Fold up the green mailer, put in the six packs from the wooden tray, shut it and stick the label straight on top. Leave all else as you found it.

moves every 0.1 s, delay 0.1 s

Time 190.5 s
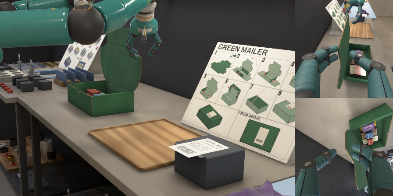C514 R500540593498583555400502493033t500474646i512525647m488525647e465513499 L460523662558546433421510439025t500521645i512479646m488479647e355512685

L508507491t500493498i500505499m500505499
R500500500 Lt500493498i500505499m500505499
L499500500500500499500t500497501i500503501m500504501
Lt500499502i500503501m500503501
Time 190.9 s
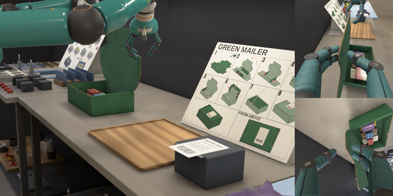C514 R500540593498583555400502493033t500474646i512525647m488525647e465513499 L464526656558546433421511439013t500515644i512484646m488485646e358513684

Lt500498502i500503501m500504501
Lt500496500i500505500m500505500
Lt500495500i500505500m500506500
L500500500t500495500i500506500m500506500
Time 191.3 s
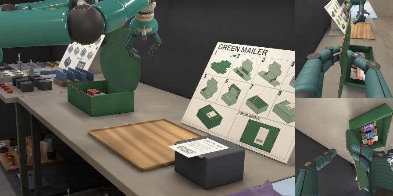C514 R499540593498583555400502493033t500474646i512525647m488525647e465513499 L464526656559546433422511439007t500512646i512488647m488488647e357513684

Lt500495500i500505500m500506500
Lt500499499m500502499
Lt500493496i500505497m500506496
Lt500487493i500509495m500511494
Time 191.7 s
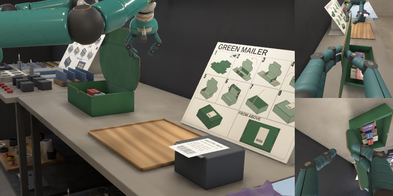C514 R499540593498583555400502493033t500474646i512525647m488525647e465513499 L464526657559546433422511439000t500509646i512492647m488492647e357513684

Lt500483492i500511494m500513494
L500499499t500484492
hold
Lt500486493i500511495
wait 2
L498500499503501493500
